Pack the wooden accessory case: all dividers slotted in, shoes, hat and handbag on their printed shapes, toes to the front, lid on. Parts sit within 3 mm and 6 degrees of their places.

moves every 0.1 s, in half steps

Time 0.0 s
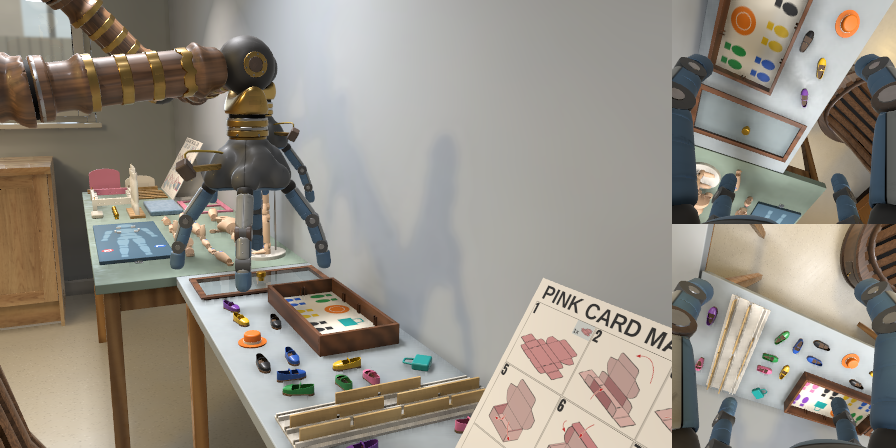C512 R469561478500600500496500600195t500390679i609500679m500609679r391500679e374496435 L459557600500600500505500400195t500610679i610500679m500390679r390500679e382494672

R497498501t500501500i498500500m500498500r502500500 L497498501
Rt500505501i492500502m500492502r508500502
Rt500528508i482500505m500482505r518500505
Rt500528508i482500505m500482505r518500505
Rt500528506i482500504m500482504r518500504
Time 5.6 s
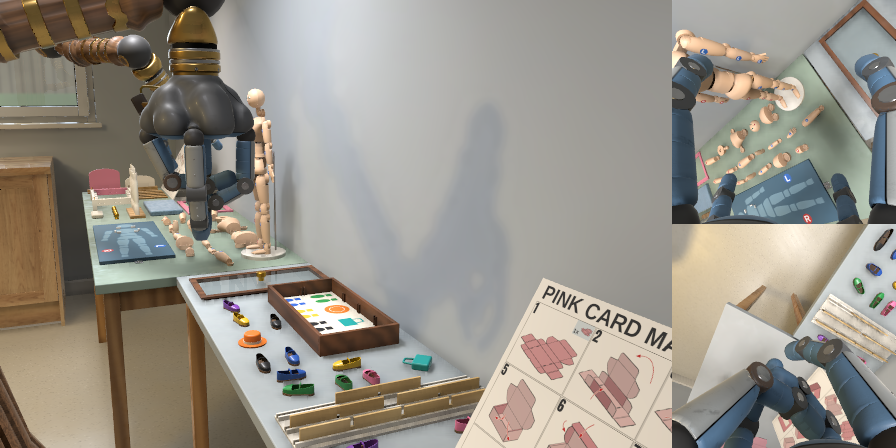C512 R460540440500600500599500514000t500534615i515500679m500493639r485500679e361488419 L410530680550578538549510414195t500610679i610500679m500390679r390500679e294462717

B527475539
B536467550
Rt500500505 B540463555
B540464554
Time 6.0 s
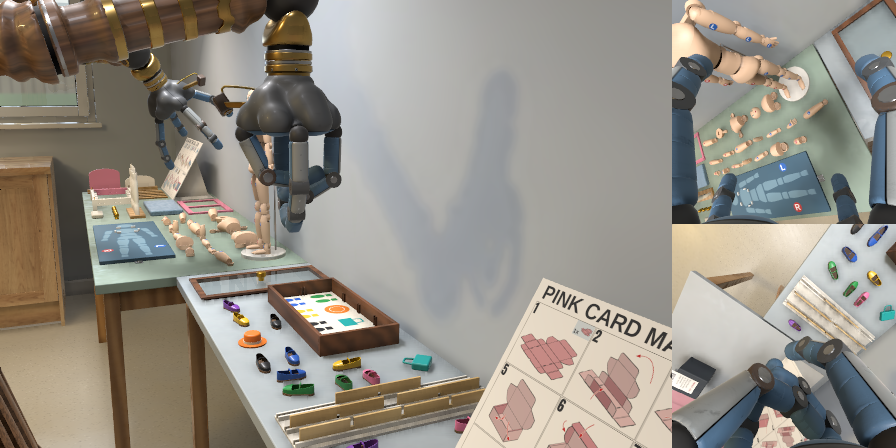C512 R492540452500600500596500528000t500535615i515500679m500493640r485500679e396488416 L407530681544578545562510422195t500610679i610500679m500390679r390500679e287462702

Rt500499505 B535469548
B526476538
Rt500500506 B515486524
Rt500500507
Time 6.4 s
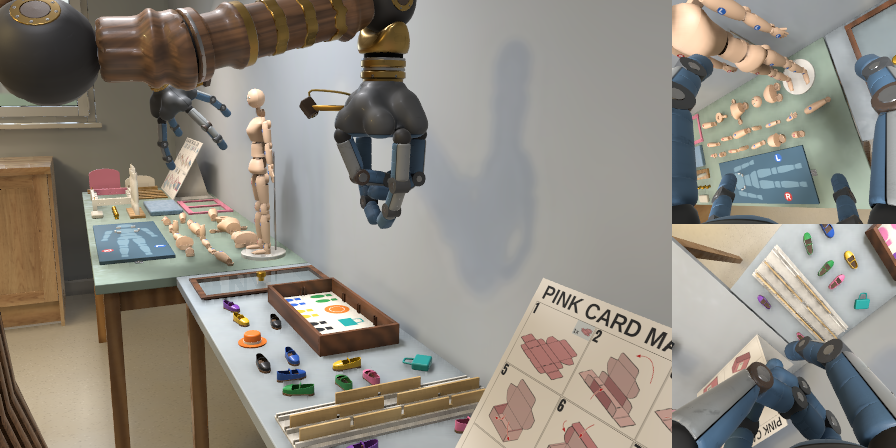C512 R517541464499600500592501539000t500534615i515500679m500492639r485500679e424488418 L406530682538578550570510430195t500610679i610500679m500390679r390500679e281462688

hold
hold
hold
Rt500499505
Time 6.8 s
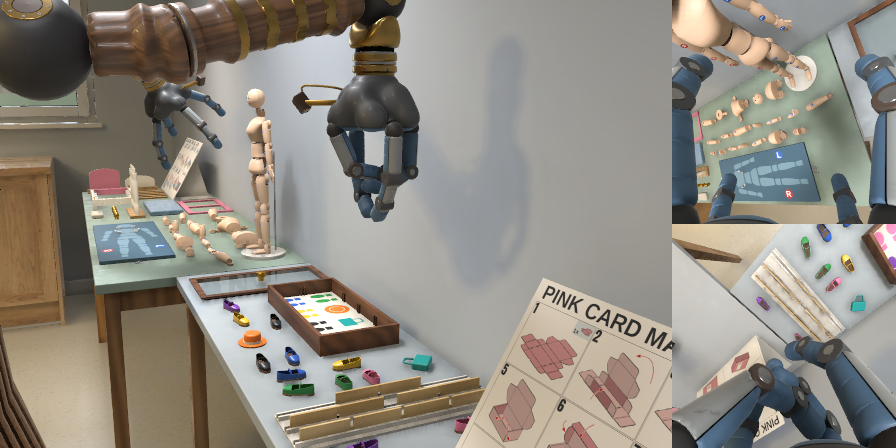C512 R514539465500600500592500539000t500535615i515500679m500493640r485500679e424488418 L403530683539578549571510430195t500610679i610500679m500390679r390500679e281462689

hold
hold
hold
Rt500500506
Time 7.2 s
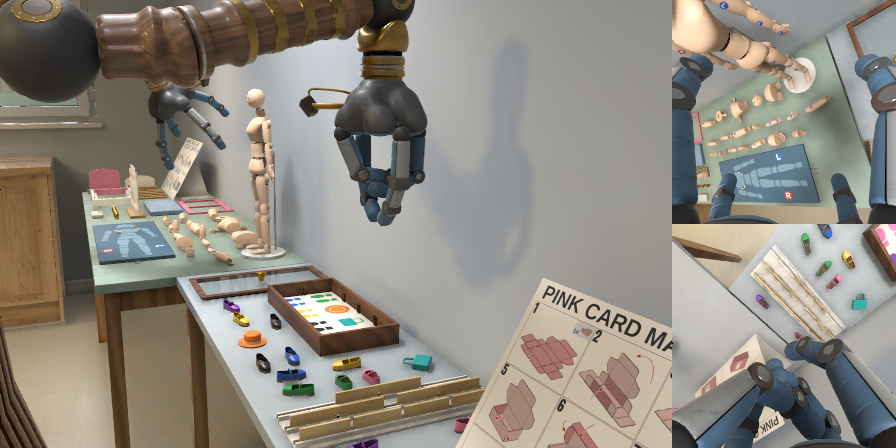C512 R516540464500600500592500539000t500534615i515500679m500492639r485500679e425488418 L405530683538578550570510430195t500610679i610500679m500390679r390500679e282462689

Rt500500507
R497500501 L497502501
R500508500e505506503 L500508500e506510501
R500518500e503518502 L501518498e505522503
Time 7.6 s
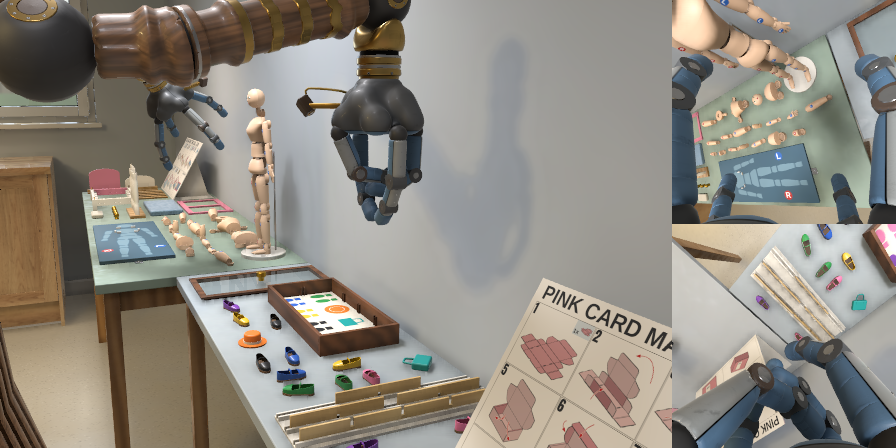C512 R516540465500600500592500539000t500535615i515500679m500493639r485500679e424489418 L404531683538578550571510430195t500610679i610500679m500390679r390500679e282463689

R500530500t500499505e504530500 L499528497e503532502
R498538499e502538501 L498538499e502540501
R497544498e501542503 L497546501e501546498
R497546498e501544503 L496548500e503546499
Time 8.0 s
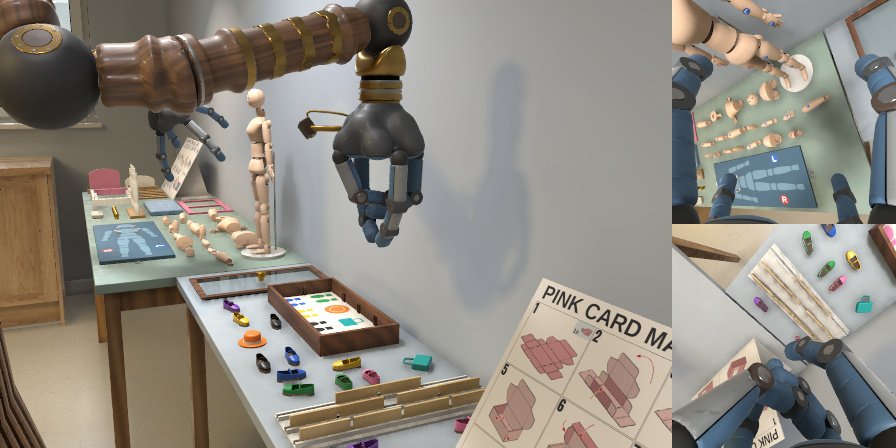C512 R516549465500600500592500539000t500534615i515500679m500493639r485500679e424497418 L405539683538578550570510430195t500610679i610500679m500390679r390500679e282471688

R497544501t500500506e501544503 L496546500e503546499
R497540501t500500507e503542502 L498542499e504544500
R498540499e503540502 L498538499e503542502
R498540499e502540501 L498538499e503542502
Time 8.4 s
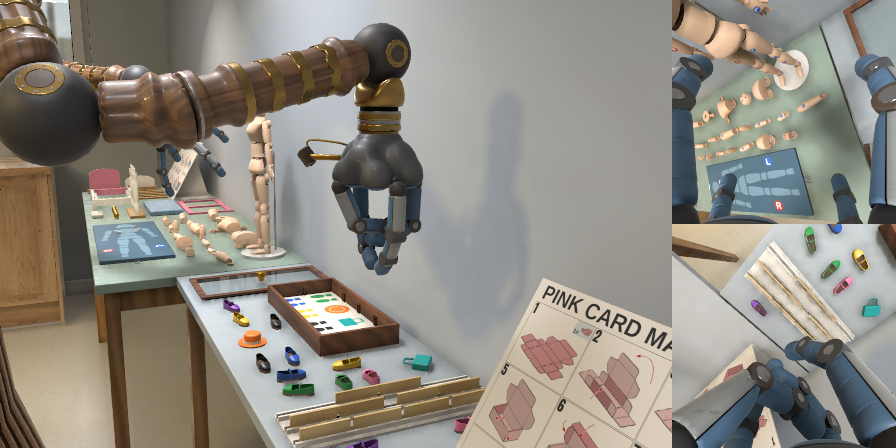C512 R516558465500600500592500539000t500535615i515500679m500492639r485500679e424507418 L404548683538578550570510430195t500610679i610500679m500390679r390500679e282481688

R498540499e502540501 L498540499e503542502
R498540499t500499505e502540501 L498542499e504544500
R497536501e503538499 L497538501e502542501
R497536501e503540499 L497538501e502540501
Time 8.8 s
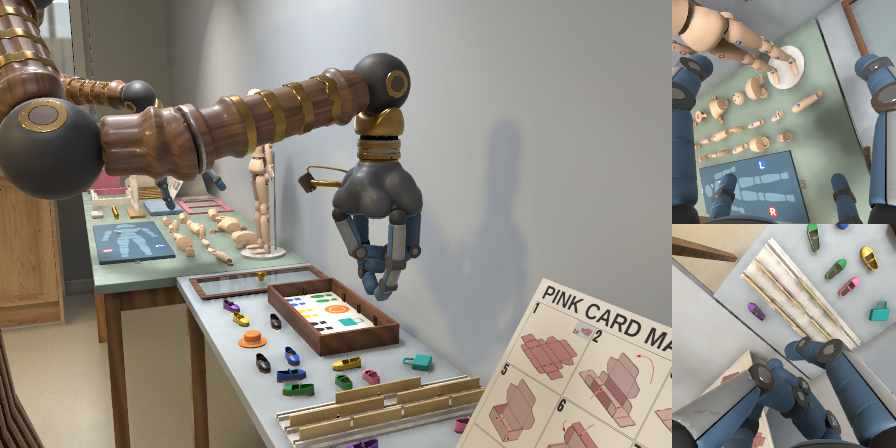C512 R516568465500600500592500539000t500534615i515500679m500493639r485500679e424516418 L404559683538578550570510430195t500610679i610500679m500390679r390500679e282490688

R498538499e502540501 L498538499e503542502
R498538499t500500506e502540501 L498538499e503542502
R498540499t500500507e502540501 L498540499e503542502
R498540499e502540501 L497540498e503542502
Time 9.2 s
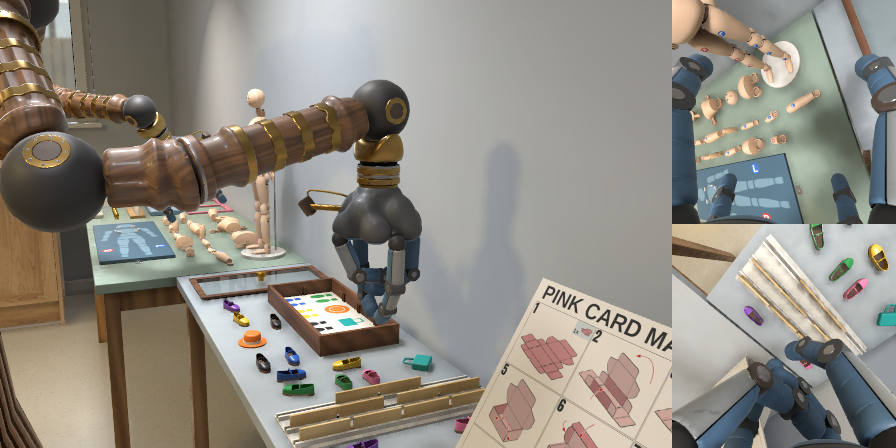C512 R516577465500600500592500539000t500535615i515500679m500492639r485500679e424525418 L404568683538578550570510430195t500610679i610500679m500390679r390500679e282499688

R498540499e502540501 L498540499e503542502
R497538501e502540501 L497538501e502542501
R497536501t500499505e503540499 L497536501e503540502
R498528499e505538499 L498530499e504538505
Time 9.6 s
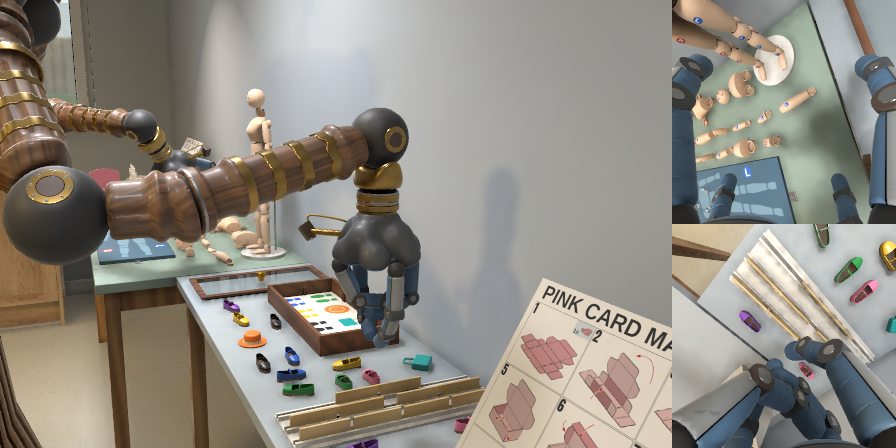C512 R516586465500600500592500539000t500535615i515500679m500493639r485500679e424534418 L404576683538578550570510430195t500610679i610500679m500390679r390500679e282508688

R498518499e505526499 L498520499e504528505
R498508499 L498508499
Rt500500506
Rt500500507
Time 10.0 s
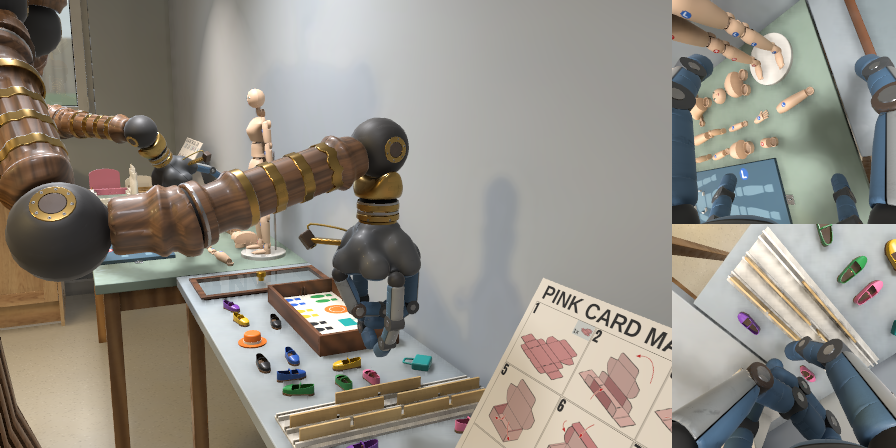C512 R516589465500600500592500539000t500535615i515500679m500492639r485500679e425537418 L404579683538578550570510430195t500610679i610500679m500390679r390500679e282511689

hold
hold
R502510501
R508524502t500499505
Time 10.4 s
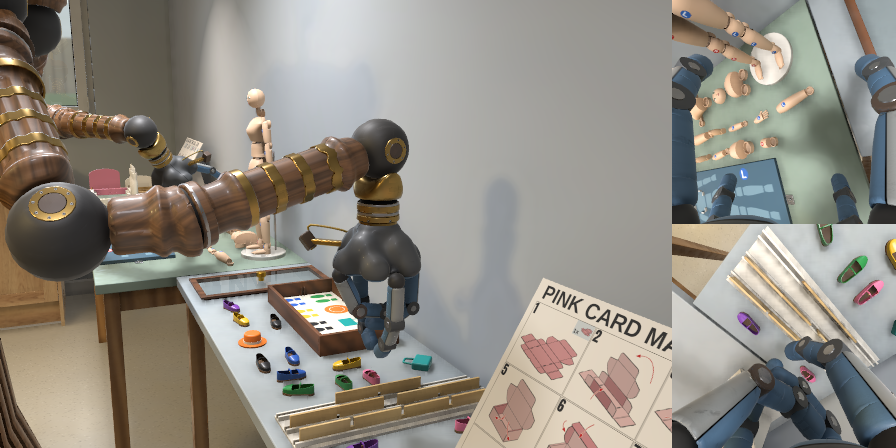C512 R516589465500600500592500539000t500535615i515500679m500493639r485500679e425537418 L404579683538578550570510430195t500610679i610500679m500390679r390500679e282511689

R516542505
R522556506
R524564507500502500500
R524560507t500500506
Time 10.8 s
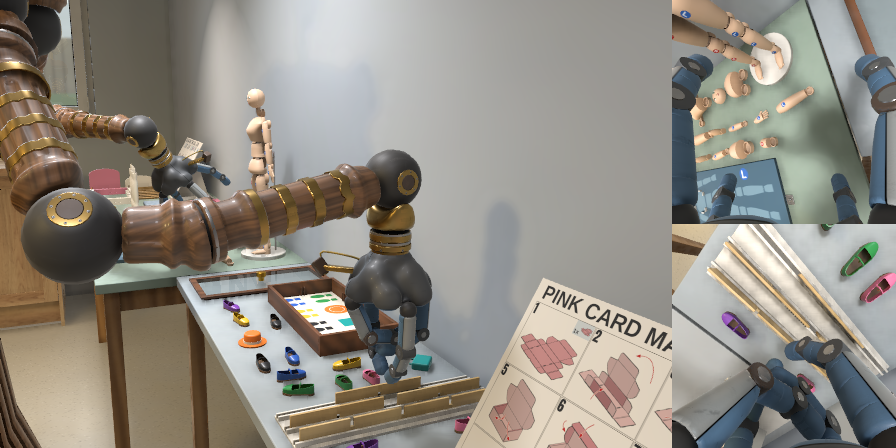C512 R520600466499600500592501539000t500534615i515500679m500492639r485500679e427540423 L404579683538578550570510430195t500610679i610500679m500390679r390500679e282511689

R517544506t500500507
R510528503
R504514500
hold
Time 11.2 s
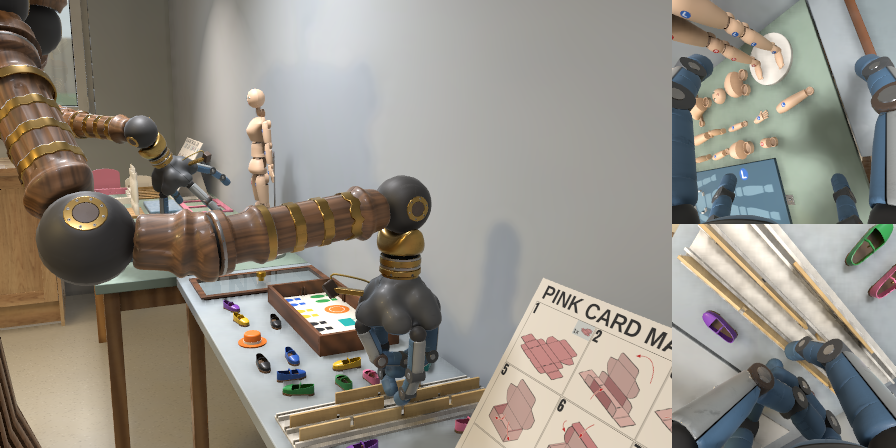C512 R524609467499600500592501539000t500535615i515500679m500493639r485500679e429541426 L404579683538578550570510430195t500610679i610500679m500390679r390500679e282511689

Rt500499505
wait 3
Rt500500507
R501498498
Re505494496
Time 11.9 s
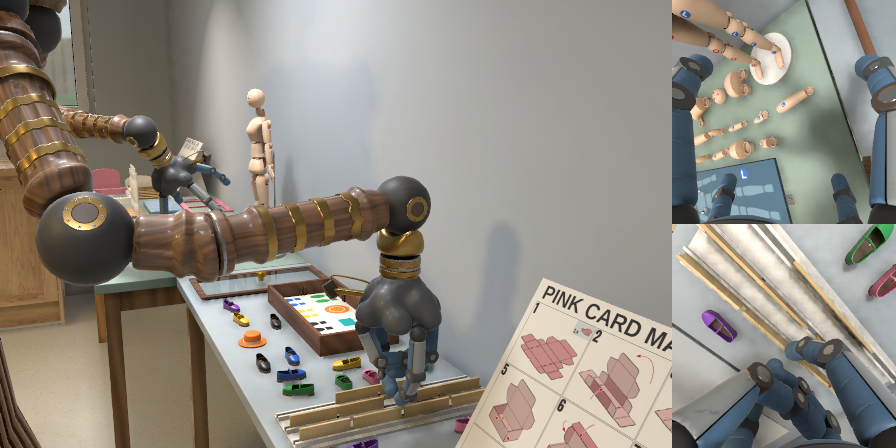C512 R524609467500600500592500539000t500535615i515500679m500492639r485500679e429541426 L404579683538578550570510430195t500610679i610500679m500390679r390500679e282511689

hold
hold
Rt500499505
R497502501
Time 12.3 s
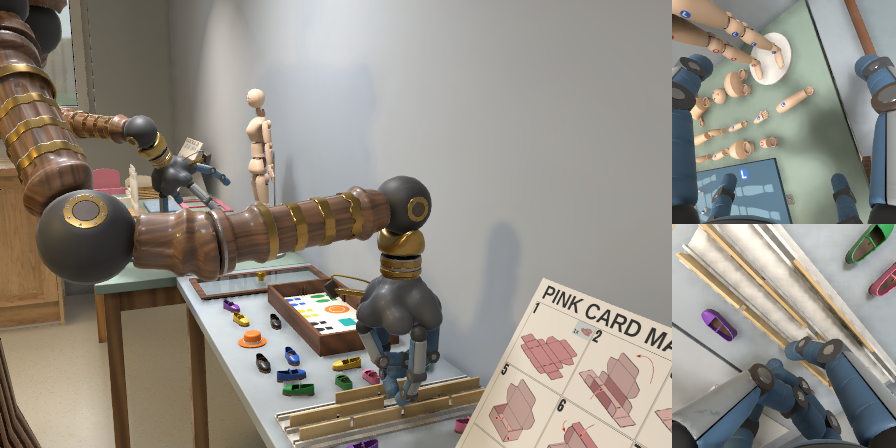C512 R524609467500600500592500539000t500535615i515500679m500493639r485500679e429540425 L404579683538578550570510430195t500610679i610500679m500390679r390500679e282511689

R499510502
R501518503
R502522501t500500507
R502522501
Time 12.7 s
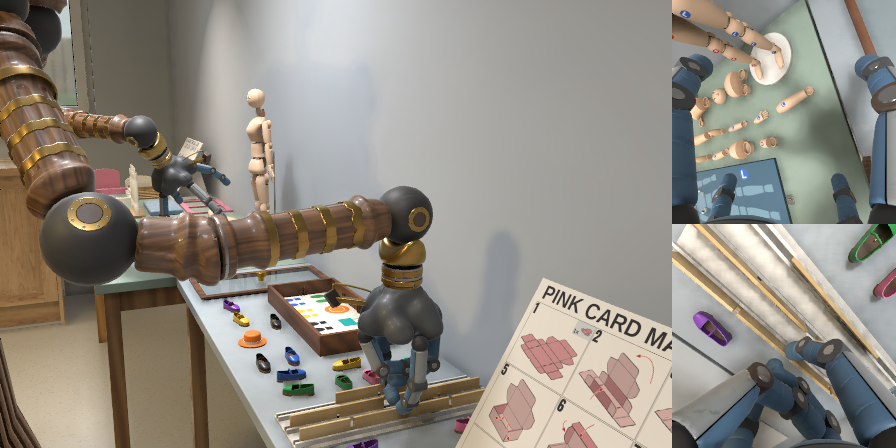C512 R525613467499600500592501539000t500535615i515500679m500492639r485500679e429541426 L404579683538578550570510430195t500610679i610500679m500390679r390500679e282511689

R500520500
R498516499
R497510501
R497504501t500499505
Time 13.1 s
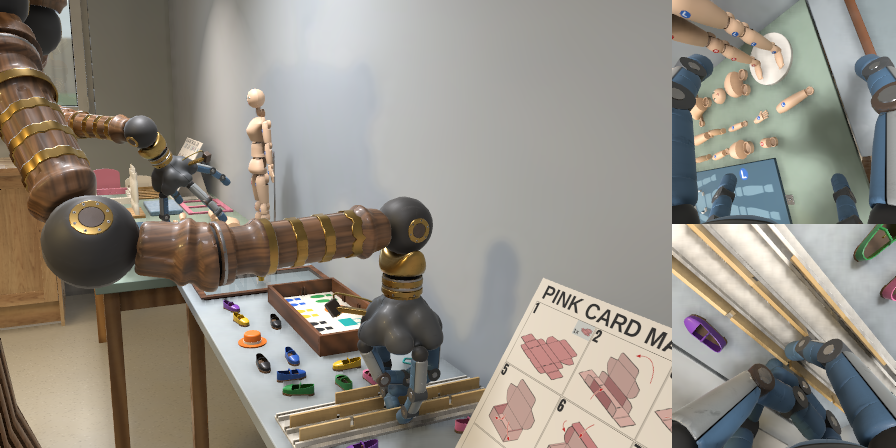C512 R525617468499600500592501539000t500535615i515500679m500493639r485500679e429542428 L404579683538578550570510430195t500610679i610500679m500390679r390500679e282511689

hold
hold
Ri489500496r511500496
Rt500500507
Ri490500496r510500496
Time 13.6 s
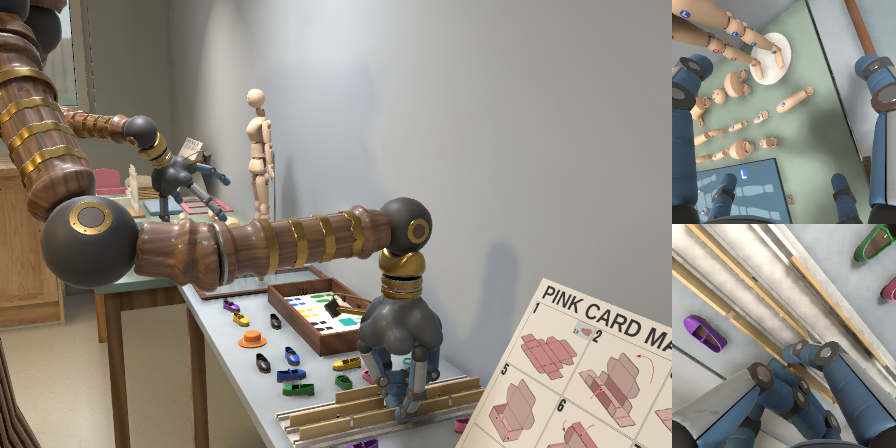C512 R525617468500600500592500539000t500535615i510500678m500492639r490500678e429543428 L404579683538578550570510430195t500610679i610500679m500390679r390500679e282511689

Ri488500494r512500494
Ri485500491r515500491
Ri485500490r515500490
Rt500499505i485500490r515500490
hold
Ri485500490r515500490
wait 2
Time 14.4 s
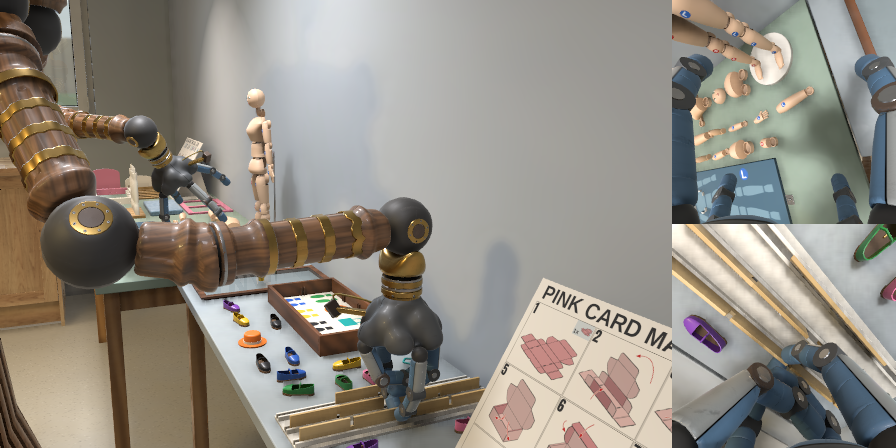C512 R525617468500600500592500539000t500535615i509500677m500492639r491500677e429543428 L404579683538578550570510430195t500610679i610500679m500390679r390500679e282511689

R498494499
R498488499
R498478499
R498470499
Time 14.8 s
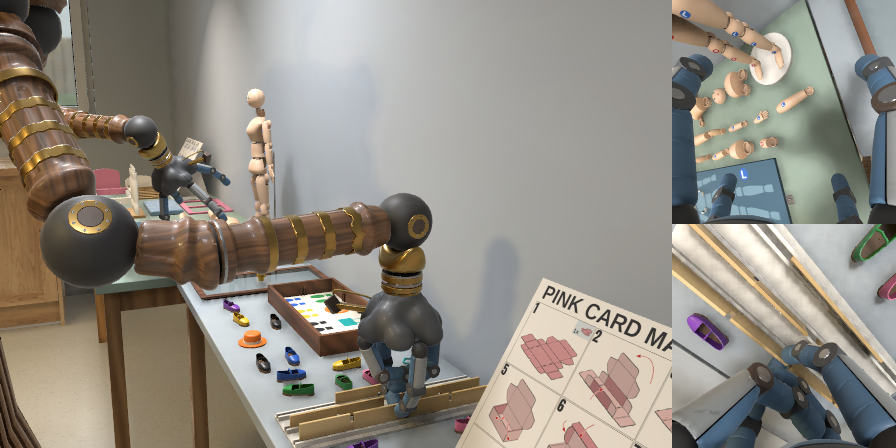C512 R525614468500600500592500539000t500534615i509500677m500492639r491500677e429542427 L404579683538578550570510430195t500610679i610500679m500390679r390500679e282511689

R500470500
R500474500e507486492
R498484499
hold
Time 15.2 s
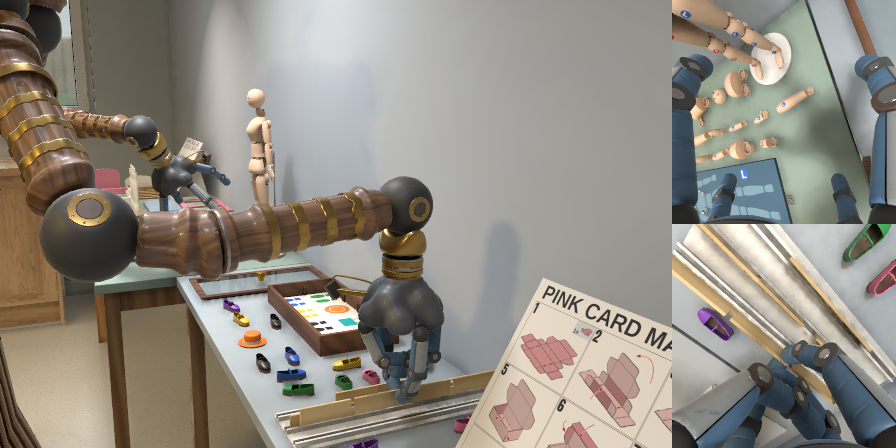C512 R525609468500600500592500539000t500534615i509500677m500492639r491500677e430540426 L404579683538578550570510430195t500610679i610500679m500390679r390500679e282511689

hold
hold
R498494503500498500500
R496490511500494500500
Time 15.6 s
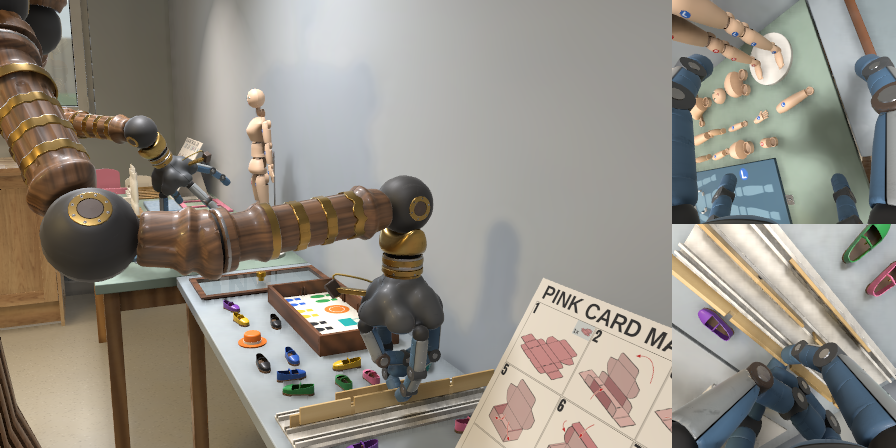C512 R525609468500600500592501540000t500534615i509500677m500492639r491500677e430540426 L404579683538578550570510430195t500610679i610500679m500390679r390500679e282511689

R490488529501488498500
R484486549503480499500
R478486575502470501500
R473488596502462501500e525494520
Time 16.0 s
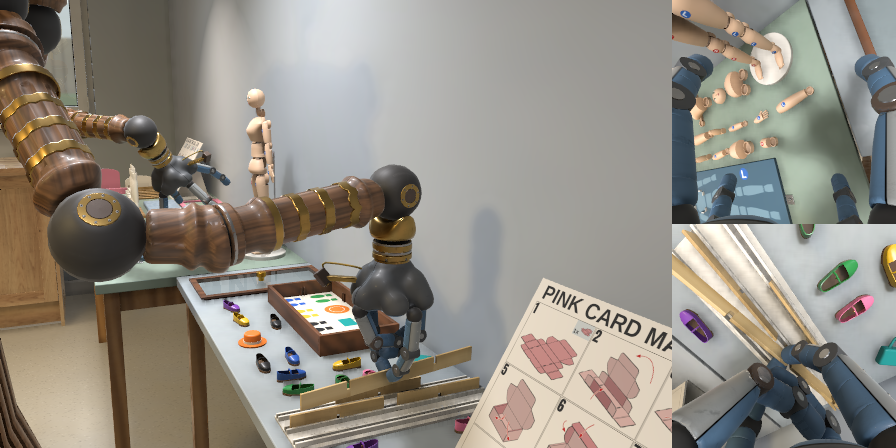C512 R522606479500600501585500553000t500534615i509500677m500492639r491500677e431540427 L404579683538578550570510430195t500610679i610500679m500390679r390500679e282511689

R471492606502456501500e530494523
R471492606502454501500e532494529
R470492608503454499500e533494534
R469490610503456499500e537492536
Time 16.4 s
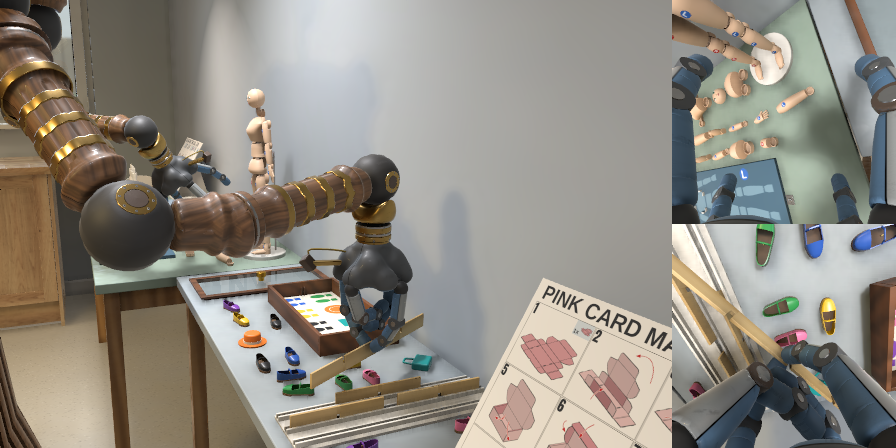C512 R516605503499600501562499579000t500534614i509500677m500492639r491500677e438539433 L404579683538578550570510430195t500610679i610500679m500390679r390500679e282511689

R467492609503456499500
R470492608503454499500
R470492608504454500500
R470492608504456500500e544484555
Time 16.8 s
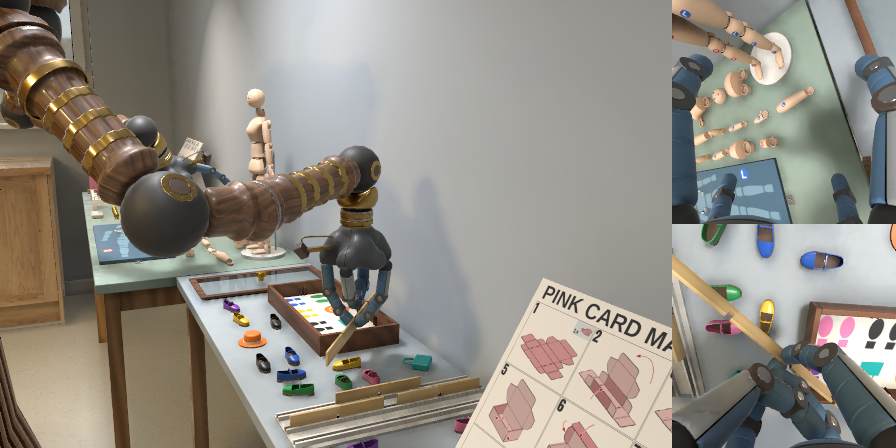C512 R510603527499600502531498595000t500534615i509500677m500492639r491500677e447537443 L404579683538578550571510430195t500610679i610500679m500390679r390500679e282511689

R470492608503456499500e545482557
R470492608503456499500e543484564
R468492607504456500500e540484566
R471490606505454499500e538482569
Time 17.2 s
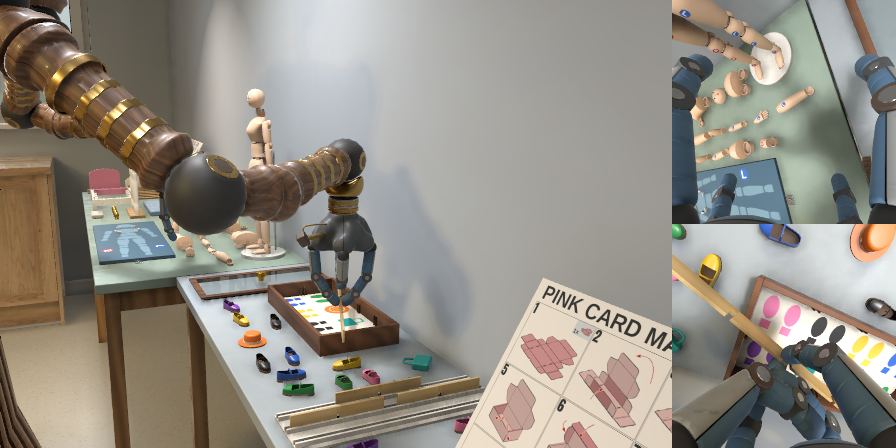C512 R503601555498600504493496600000t500534614i509500677m500492639r491500677e457533457 L404579683538578550571510430195t500610679i610500679m500390679r390500679e282511689

R471492602504456498500e534482572
R474496594504460498500e528482570
R478502575505468499500e519488558
R482506552503478499500
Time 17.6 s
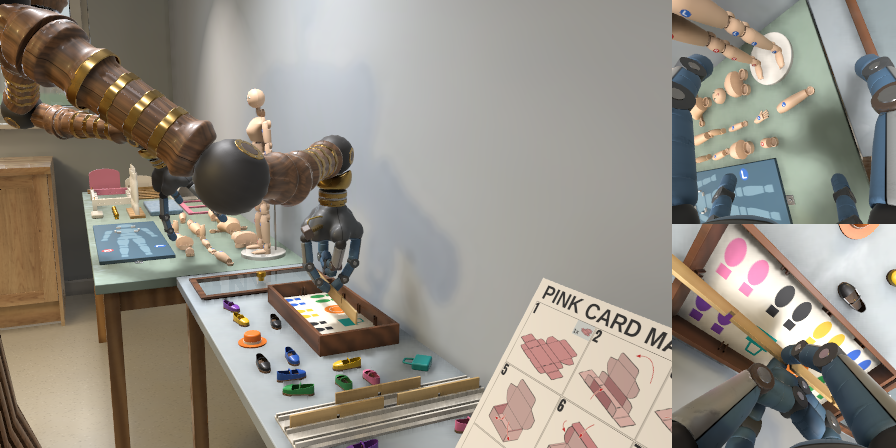C512 R498601573497600504467495594000t500534615i509500677m500492639r491500677e463529472 L404579683538578550571510430195t500610679i610500679m500390679r390500679e282511689

R491508527503488499500
R497506510
R498504499
hold
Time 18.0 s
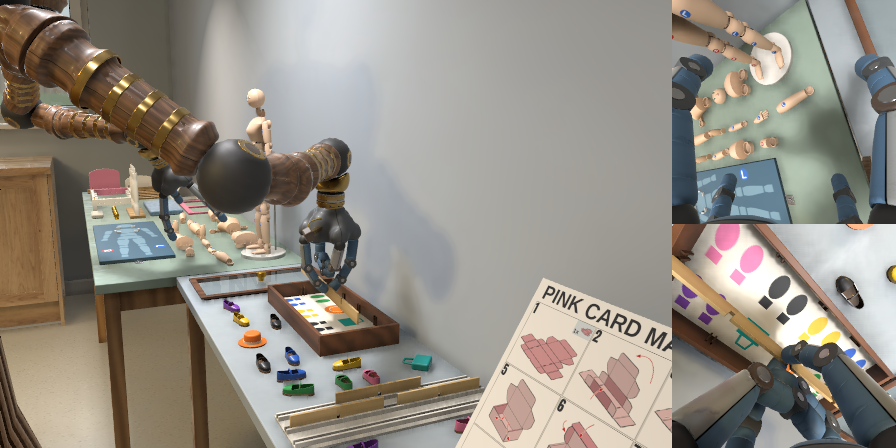C512 R497603577497600505462494592000t500534615i509500677m500492639r491500677e463530475 L404579683538578550570510430195t500610679i610500679m500390679r390500679e282511689

hold
hold
hold
hold
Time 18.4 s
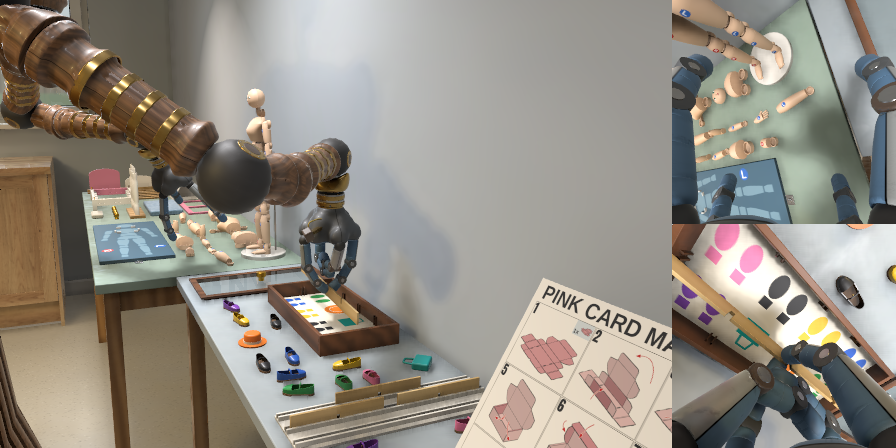C512 R497603577497600505462494592000t500534615i509500677m500492639r491500677e463530475 L404579683538578549570510430195t500610679i610500679m500390679r390500679e282511689

hold
R499498495
hold
R499498497
R498498499500498500500
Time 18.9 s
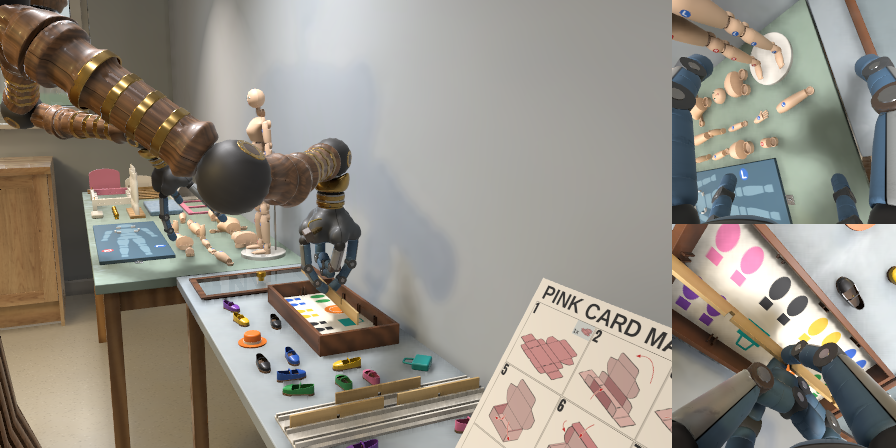C512 R497603577497600505462494592000t500534615i509500677m500492639r491500677e463530475 L404579683538578549570510430195t500610679i610500679m500390679r390500679e282511689

hold
R498500499
R496502500
R496508500
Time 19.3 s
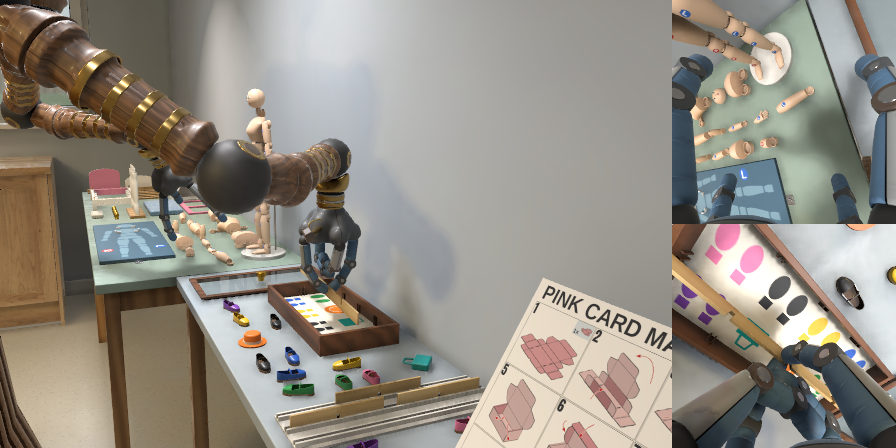C512 R497603577497600505461494592000t500534615i509500677m500492639r491500677e463530475 L404579683538578549570510430195t500610679i610500679m500390679r390500679e282511689

R497514498
R499516497
R499516497
R498512499503500499500
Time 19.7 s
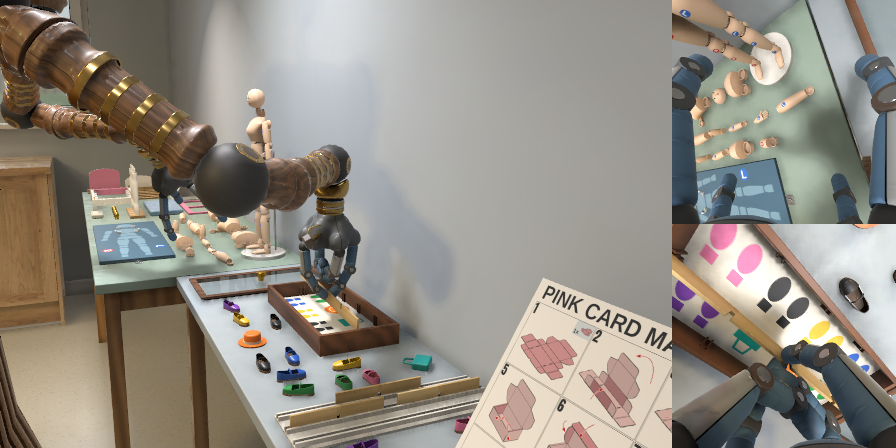C512 R497607577497600505461494592000t500534615i509500677m500492639r491500677e462531476 L404579683538578549570510430195t500610679i610500679m500390679r390500679e282511689

R497506498
R500502496502500501500
R502500497502500501500
R501498498
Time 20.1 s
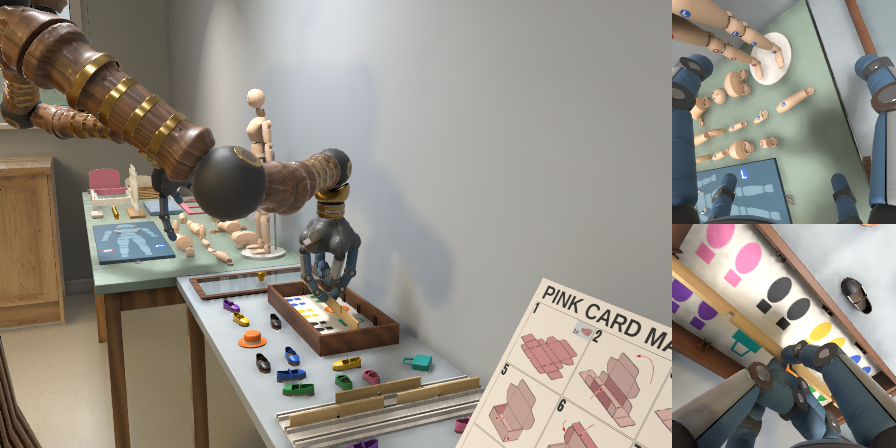C512 R497608577497600507461493592000t500534614i509500677m500492639r491500677e462532475 L404579683538578549570510430195t500610679i610500679m500390679r390500679e282511689

R501498498503500499500
R503498499
R503498499502500501500
hold
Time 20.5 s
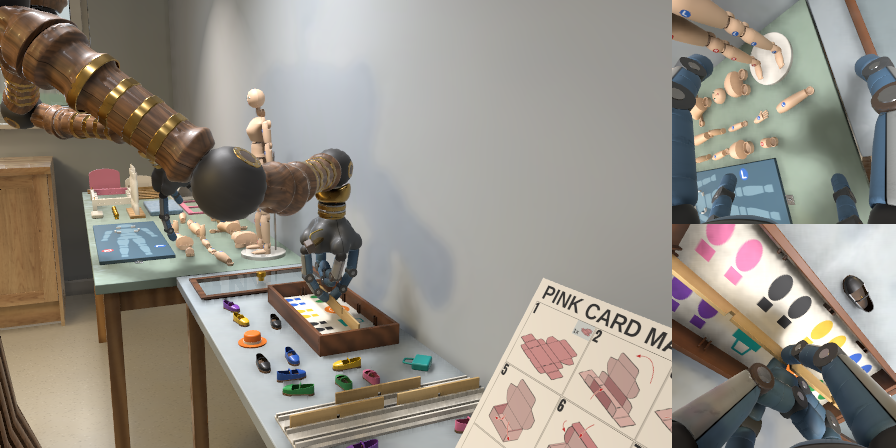C512 R497608578497600508461491592000t500534615i509500677m500492639r491500677e462532475 L404579683538578549570510430195t500610679i610500679m500390679r390500679e282511689

R501500498
R502502497
R500502496498500499500
R498504496
